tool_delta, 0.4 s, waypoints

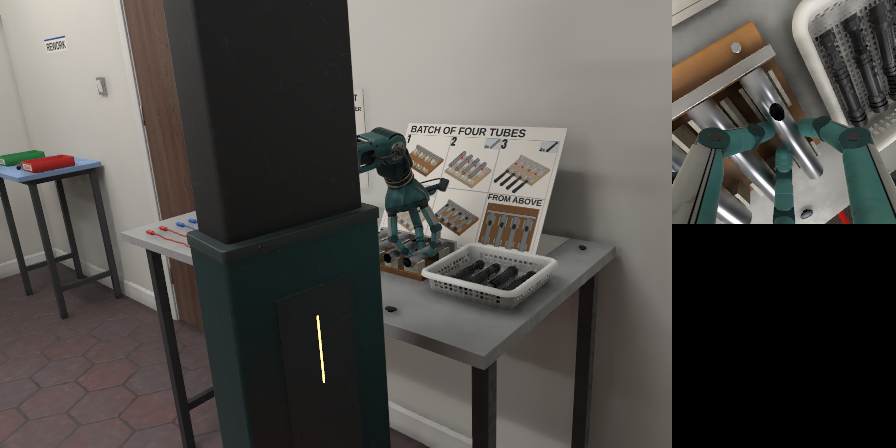R 148 415 1120, 21 96 -20, -25 -14 -96, 26, tips 0 -20 151, 22 13 153, -16 9 150. Base. Camera 458, -2 29 96, 100 8 0

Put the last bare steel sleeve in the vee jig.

R501500503500501500506t500494501i500500500m494503502 B500500500
